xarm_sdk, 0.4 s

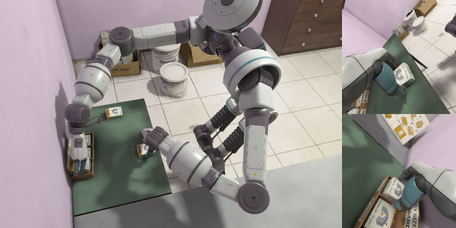R 870 163 859, 23 -3 -97, 13 99 0, 62, tips 21 17 153, 30 99 155, 6 99 155. L 549 142 824, 25 -1 -97, 5 100 0, 63, tips 22 -16 153, 30 -100 154, 6 -100 154. Base. Camera 728 979 2036, -23 -63 -74, -95 31 3
right.set_servo_cartesian([870.2, 162.7, 859.1, -180.0, 13.7, 172.4])
right.set_gripper_position(442)
right.move_thumb(21.4, 16.8, 153.3)
right.move_index(30.4, 99.1, 154.9)
right.move_middle(6.0, 99.1, 154.5)
left.set_servo_cartesian([548.8, 142.3, 824.4, 180.0, 14.4, 176.9])
left.set_gripper_position(450)
left.move_thumb(21.8, -16.4, 153.2)
left.move_index(29.7, -99.5, 154.5)
left.move_middle(5.7, -99.9, 154.3)
base.move(0.0, 0.0, 0.0)

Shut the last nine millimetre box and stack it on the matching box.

right.set_servo_cartesian([871.7, 162.8, 857.3, -179.8, 13.8, 172.3])
right.set_gripper_position(448)
right.move_thumb(20.8, 16.4, 153.3)
right.move_index(30.4, 100.1, 154.8)
right.move_middle(6.0, 100.1, 154.5)
left.set_servo_cartesian([549.4, 142.5, 824.6, 180.0, 14.4, 176.9])
left.set_gripper_position(338)
left.move_thumb(22.8, -29.1, 152.2)
left.move_index(29.7, -90.6, 153.5)
left.move_middle(5.7, -93.0, 153.1)
base.move(-0.1, -0.2, 0.0)
